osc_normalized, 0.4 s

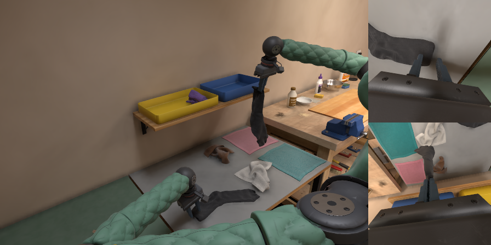R 682 -271 470, 21 0 -98, 0 100 0, 3. L 600 231 40, 1 -18 -98, -3 98 -18, 34. Camera -50 678 856, 75 -49 -43, -57 -82 -6

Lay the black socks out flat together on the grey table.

[0.008, 0.003, -0.004, 0.000, 0.000, 0.002, 0.94, 0.002, 0.001, -0.126, 0.002, 0.008, 0.007, 0.45]
